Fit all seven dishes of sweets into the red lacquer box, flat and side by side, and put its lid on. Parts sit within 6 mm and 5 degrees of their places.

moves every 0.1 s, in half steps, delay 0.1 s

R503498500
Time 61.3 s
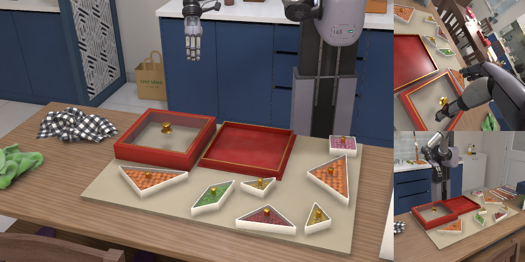C531 R494633600500600500495500400081t513490603i518589604m503590605r489590602e559558629

hold
Ri501500500r500491501
Rm501500500r500464495
Ri502500500m502500500r502446473
Rr502455456
Rr502478459
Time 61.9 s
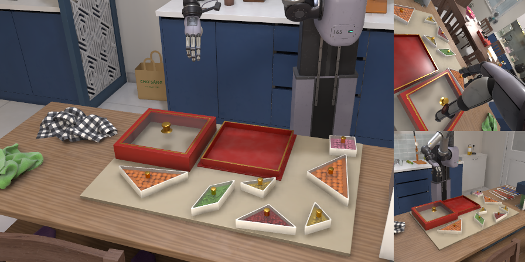C531 R494633600500600500495500400081t513490603i519589604m504590605r489556597e559558629

Rr501496477
hold
Rr500500497
B499498503
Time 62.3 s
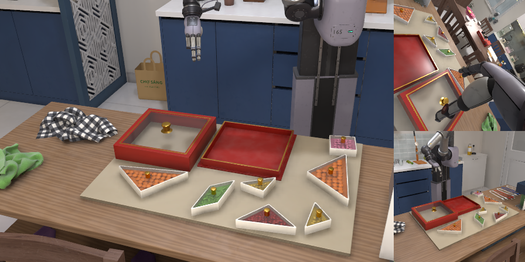C531 R494633600500600500495500400081t513489603i520589604m505590605r492534557e559558629

B495491511
B489482521
B483472532
B479464542
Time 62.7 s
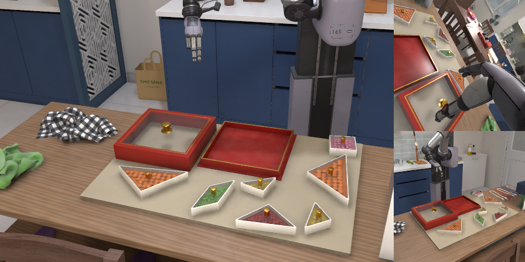C531 R494633598500600500498500400081t513489603i520589604m505590605r491534555e557558629

B476456552
B473450559
B470445565
B468441569
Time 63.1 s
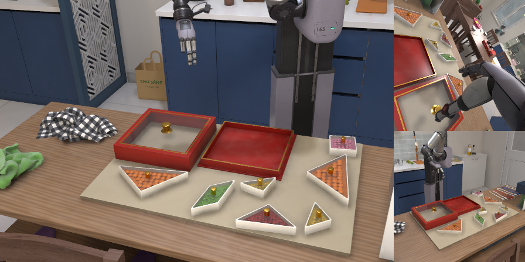C531 R488633590500600500512500401081t513489603i520589604m505590605r491534555e547558629

B467439572
B467438573
B468439572
B469441569
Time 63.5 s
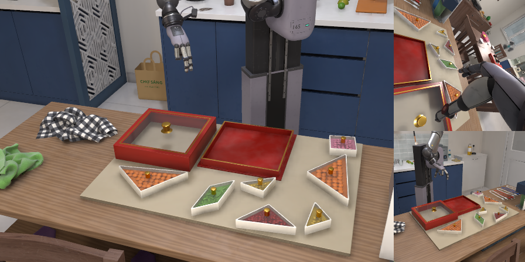C531 R483633578500600500532500405081t513489603i520589604m505590605r491534555e533558628

B471445564
B473451558
B476457551
B480465543
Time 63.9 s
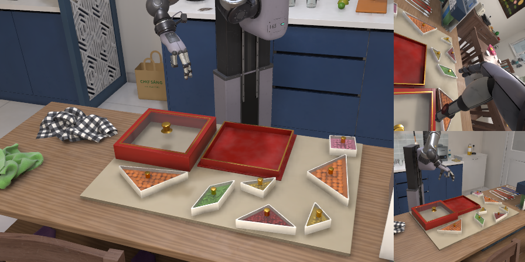C531 R481633564500600500550500413081t513489603i520589604m505590605r491534555e521558624

B484473533
B489482522
B495491510
hold
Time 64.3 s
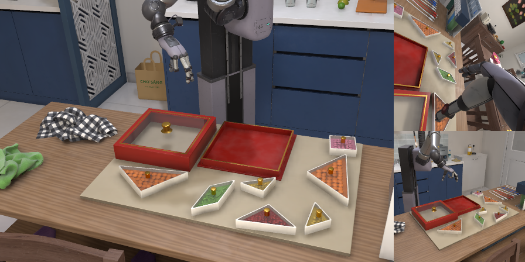C531 R481633558500600500558500419081t513489603i520589604m505590605r491534555e515558621

hold
hold
hold
hold
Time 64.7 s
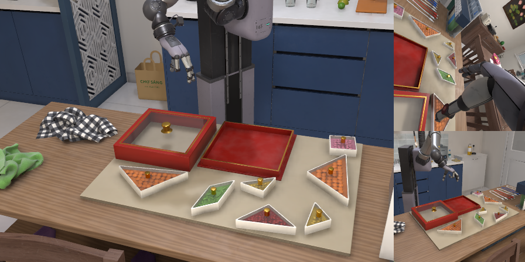C531 R482633557500600500559500419081t513489603i520589604m505590605r491534555e515558620

hold
hold
R498510498494502502500t500502501i500497501m500498500
R488526493484504501500t500510501i500487501m500490500
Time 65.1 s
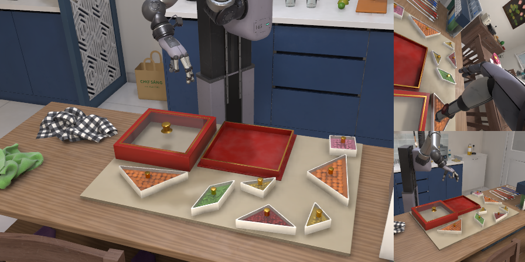C531 R482633557500600500559500419081t513489603i520589604m505590605r491534555e515558620

R475560487470508501500t500511501i500486501m500488500e464512488
R463590478456512502500t500513501i500488500m500488500e449528474
R451618472446518502500t500511500i500490500m500488500e426548459
R445634466444522500500t500511500i500496500m500489500e398566456
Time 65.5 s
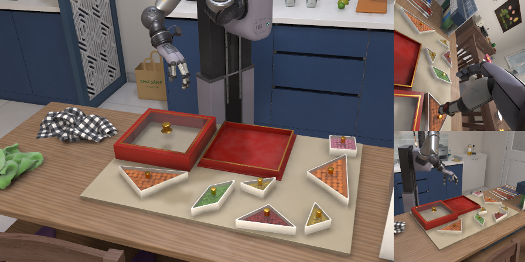C531 R479640555500599487556490418064t513500605i520575606m505578605r491534555e510559619

R442642461446526496500t500505500i500496500m500495500
R438642457452532492500t500504500i500497500m500496500
R436638447463540486500t500504500
R437630437475546481500t501517497i500491499m500491498r500500498
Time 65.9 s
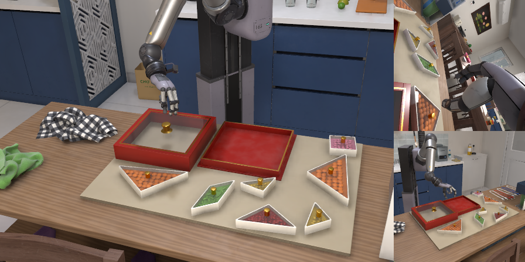C531 R470661547499591459545464418048t513509605i520569606m505569605r491534555e493571612

R437616427489556475500t500503500i500498500m500498500r500501500
R439598421503562474500t500498500i500501500r500500501
R445578422513564475500m500503501r500500501
R453558428519560477500i500502500m500502500
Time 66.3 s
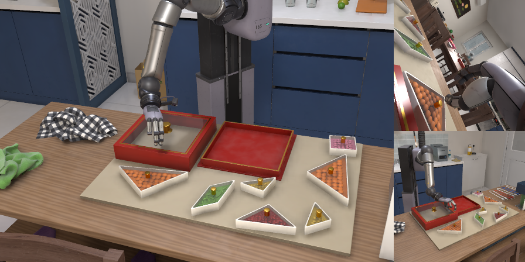C531 R460681536497588452517453413036t513516604i520565605m505565605r491534555e479590608

R464540444519548483500
R476524461515536489500
Re496520498
R496504490
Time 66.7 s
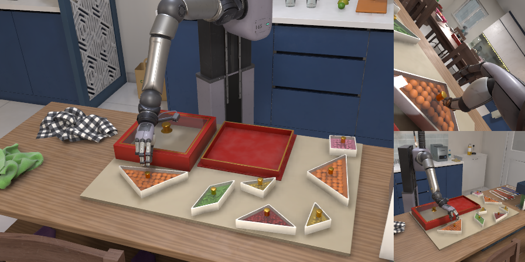C531 R453689527494592462487462408042t513512604i520567605m505567605r491534555e476600607

R500500496502504498500
hold
hold
hold
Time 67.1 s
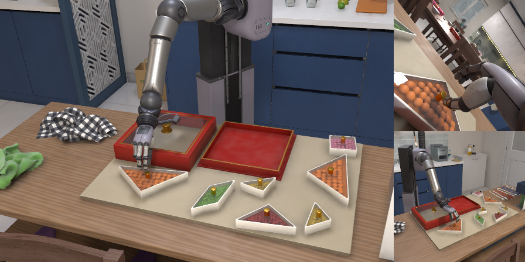C531 R452690526493593465483464408042t513512604i520567605m505567605r491534555e475601607

R502504500510500498500t500505500i500496500m500496500
R504514498522500497500t500506500i500495500m500495500
R504526496534500493500i500495500
R502534496538500494500t500504500i500495500m500495500
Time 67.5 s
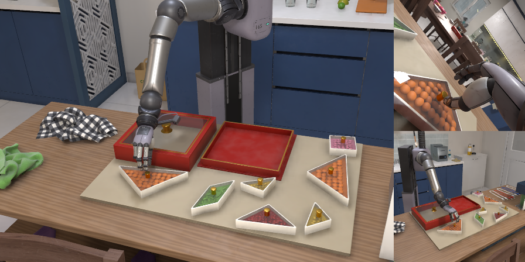C531 R453691525494595469482468407037t513515604i520564606m505564605r491534555e475601607

R502536496534500493500t500504500i500494500m500495500
R496532500528500495500t500504500i500494500m500495500
R494520504t500504500i500494500m500495500
R494510504510500498500t500504500i500494500m500495500
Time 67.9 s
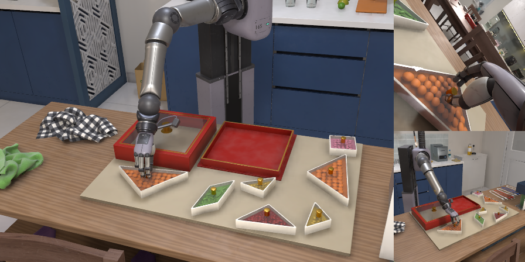C531 R453697525498599487482487403026t513520605i520558606m505558605r491534555e470609610

Rt500504500i500494500m500495500
Rt500504500i500494500m500495500
Rt500504500i500494500m500495500
Rt500505500i500494500m500495500
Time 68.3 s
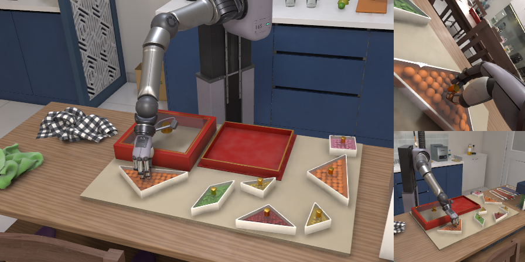C531 R452699525499600492482492402015t513524605i520551606m505552605r491534555e469613611

Rt499505500i500494500m500495500
Rt499500500i500499499m500495500
Rt500503500i499496499m500499500
Rt501507498i499495498m500498499
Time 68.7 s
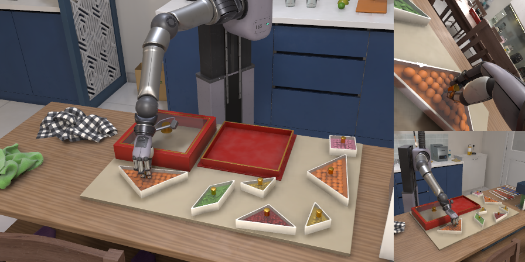C531 R452699525499600492482492402009t512526605i520547607m505548606r491534555e469613611

Rt501513496i499493498m500497498r500500497
Rt501511497i499494498
hold
Ri498494498m500496498r500500498
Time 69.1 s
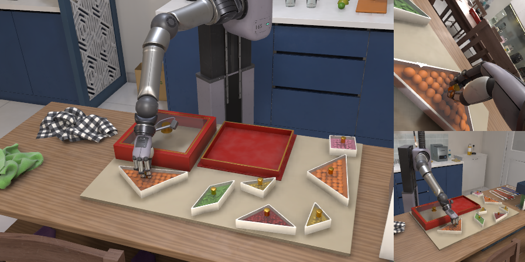C531 R452699525499600492482492402007t513528605i521546606m505548605r491534553e469613611

R504488502r500500498
R504472502
R514450505r500500498
R523428513t501511497r500500498
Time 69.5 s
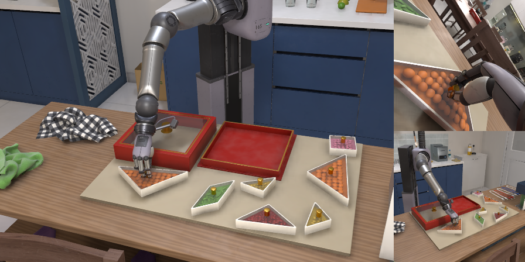C531 R453697525499600492482492402007t513527605i520546606m506547605r491534551e469612611

R539412524500502500500t502512496i498493498
R564400545500504502500t502513495i498493497m499495497r500501498
R591400566500506502500
R616418585500508502500t502513496
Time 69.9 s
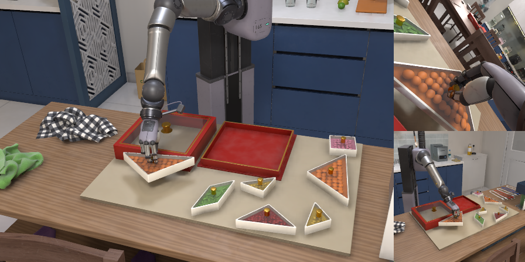C531 R460685529499600491482491402007t513527605i520546606m505547605r491534549e473596610

R632446596502510500500m500496498r500501499
R642472598502508500500
R646488598502508500500
R648498599502506500500
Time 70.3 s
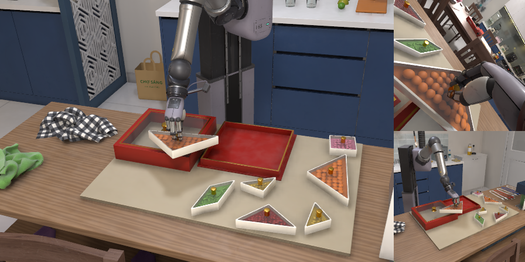C531 R480676542498600491477491403007t513527605i520546606m505547605r491535547e499574607

R650500599502506500500e679478522
R650500599502506500500e675486538
R648500599502506500500
R648504599502506500500
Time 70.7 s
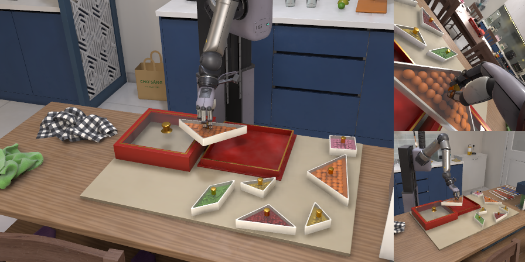C531 R504676557498600492474491404007t513528605i520546606m505547605r491536547e528569609

R646512598500506500500
R640530594500506500500
R630548590500506500500e623542571
R605554573e584542548
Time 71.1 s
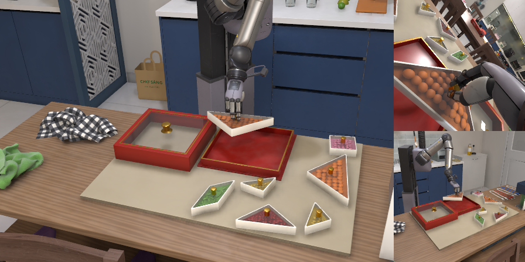C531 R526679572498600491471491405007t513528605i520546606m505547605r491536547e553571621

R576550553502504500500e551534524
R543532532e526520511
Re510510502
hold
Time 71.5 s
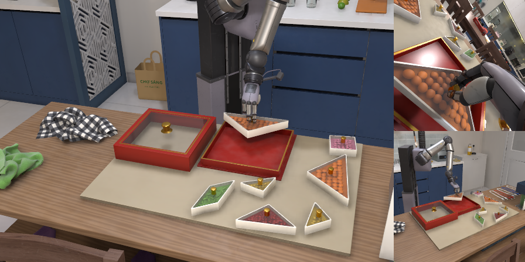C531 R538686580497600492469492405007t513528605i520546606m505547605r491536547e565577627

hold
R502498502
hold
hold
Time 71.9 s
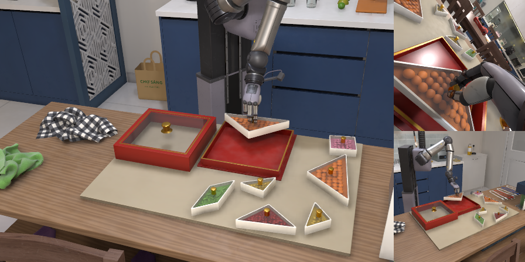C531 R539687580497600492469492405007t513528605i520546606m505547605r491536547e565577627

R502504500504502498500e490500490
R500512500506504498500e483500479
R500518498508504496500e475502469
R500520498508504496500e475504469
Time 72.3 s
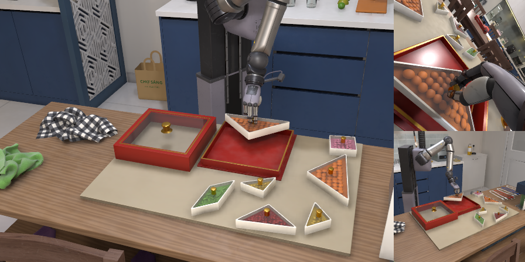C531 R539688580498600494468494406006t513528605i520546606m505547605r491536547e564577626

R500520500506504496500e481508473
R502518502
R502518504
R504518508
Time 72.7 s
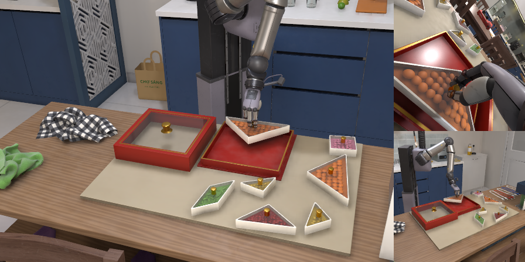C531 R539692580500600497466498406006t513528605i520546606m505547605r491536547e562578621

R507518514
R509518518
R509516516
R507516514e500514490
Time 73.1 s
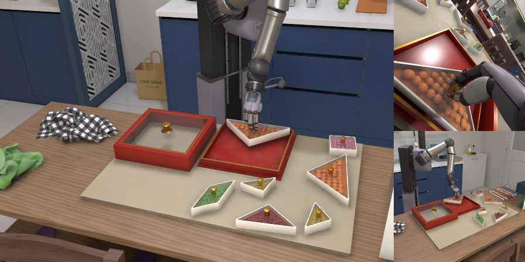C531 R540695581500600497466498406006t513528605i520546606m505547605r491536547e563581620

R504514508e493510484
R502510504e487506481
hold
hold
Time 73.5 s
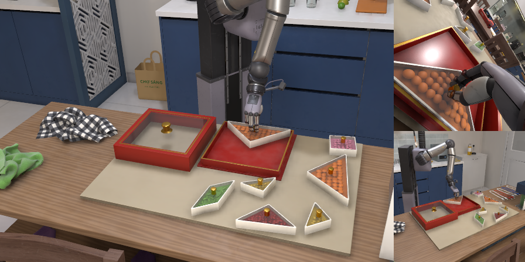C531 R540697582500600498466498406006t513528605i520546606m505547605r491536547e562583618

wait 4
R502496504
hold
hold
hold
Rt500506498i499497499m500498499
R502496504t500499500i500499500m500499500
R502494504t500498500i500501500m500501500
R502492504t500497500i500502500m500502500
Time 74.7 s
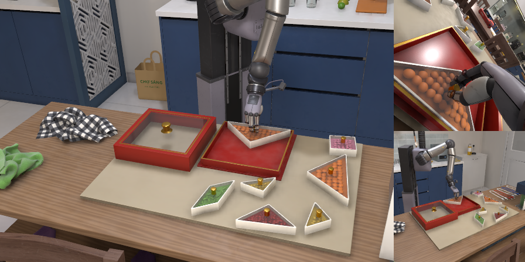C531 R540697583500600497466498406008t513527605i520547606m505548605r491536547e562583618

R502484504t500496500i500503499m500504499
R500476502t500493500i500511499m500508499r500499502
R500458502t500486500i500518498m500518499r500499504
R500444502t500489500i499519499m500517500r500498505
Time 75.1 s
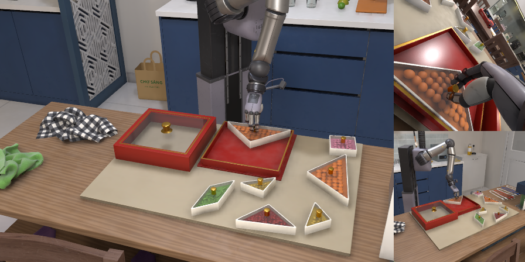C531 R541696583500600498466498406017t513523605i521552606m505553605r491535548e562581619

R500434502496500502500i499511500m500510501r500499505e488442542
R502430502492500504500i499503501m500502501r500500504e486442545
R502436504488500505500r500500503e486450541
R502446504486500505500i500498500e487462531
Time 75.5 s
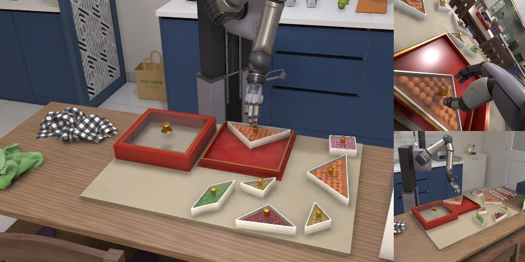C531 R541687583499600496466496406043t512513605i520569605m505568605r491534554e560573624

R502462504486500505500e491476520
R502476504488500503500e494486510
R500488502492500504500e496496504
hold
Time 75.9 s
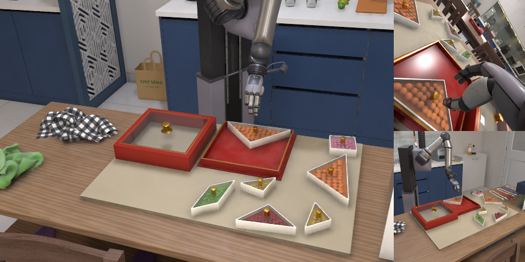C531 R541680583496599489466488407043t513512605i520566605m505567606r491534555e558568629

hold
hold
hold
B503501500
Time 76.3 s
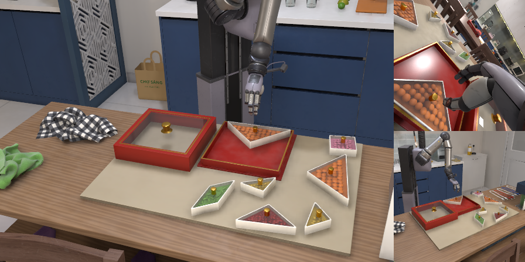C531 R540679583495599487466486407043t513512605i520566605m505567606r491534555e558568629

B510505500
B521511500
B532517500
B542522500
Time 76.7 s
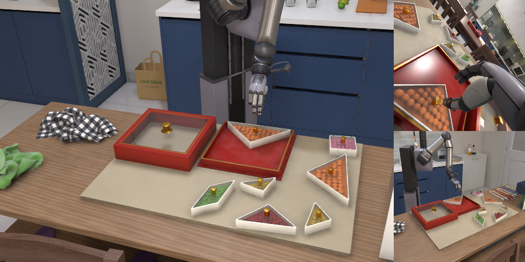C531 R545679581496599486466486407043t513512605i520566605m505567606r491534555e562568627

B550526500
B556528500
B559530500
B559530500
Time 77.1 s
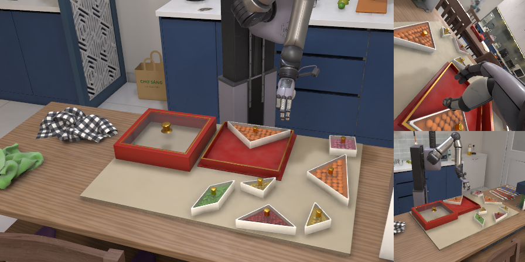C531 R568679569496599487466486407043t513512605i520566605m505567606r491534555e582568617

B557530500
B553527500
B548524500
B540520500
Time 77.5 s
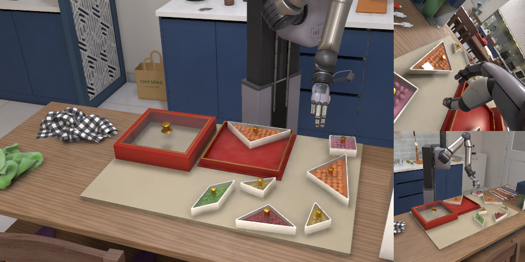C531 R592679557495599487466486407043t513512605i520566605m505567606r491534555e606568604

B530516500
B519510500
hold
hold
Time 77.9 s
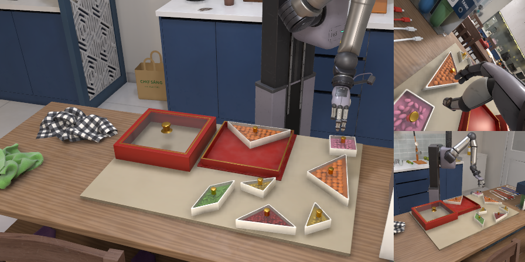C531 R603679551495599487466486407043t513512605i520566605m505567606r491534555e620568597

hold
R494498492498494500500 B501500500
R495500480496484502500
R486500459494468502500
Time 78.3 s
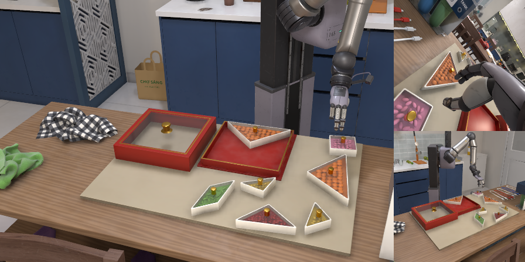C531 R602679551496599486467485407043t513512605i520566605m505567606r491534555e620568597

R474502443490454502500
R465504430488442501500
R461512422486434501500
R462524418486430499500
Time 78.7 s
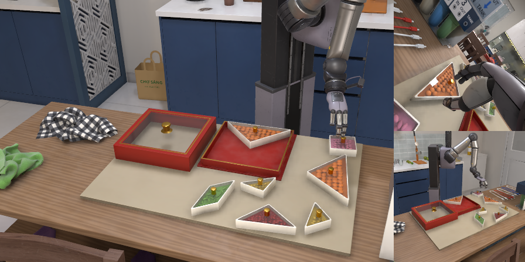C531 R598679541498598481491481402043t513512605i520566605m505567606r491534555e610569587

R460534416484428497500
R459542420484430495500
R459546426486434495500
R467542440488446497500
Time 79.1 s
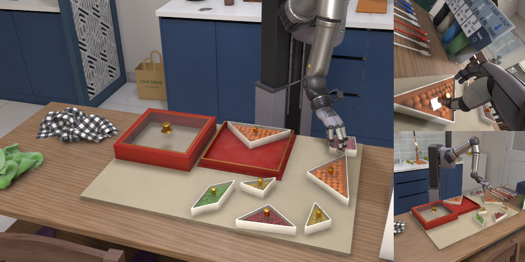C531 R593685527509596474527473408043t513512605i520566605m505567606r491534555e593576573

R476532459492460498500
R487520477
R494508492498488500500
R498502498
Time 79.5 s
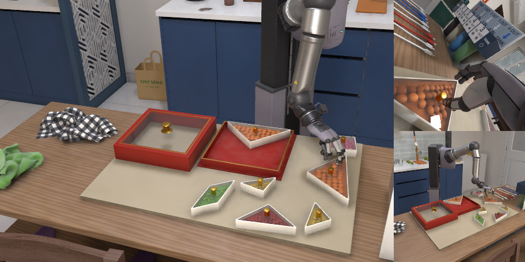C531 R589690520516595473545469416043t513512605i520566605m505567606r491534555e582584567

hold
hold
hold
R502506502508500504500t500504500i500496500m500495500
R502514500518500511500t500505500i500495500m500494500
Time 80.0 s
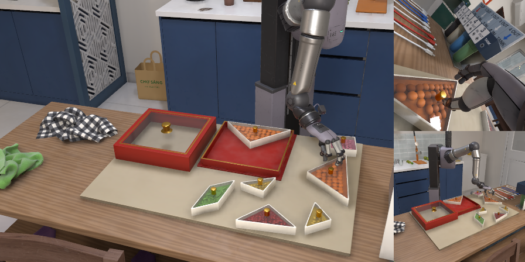C531 R589690520516595473546469417043t513512605i520566605m505567606r491534555e581585566

R502526500525500515500i500495500
R502534498529500517500t500505500i500495500m500494500
R502536498527502515500t500505500i500495500m500494500
R502534498521502513500i500495500m500494500
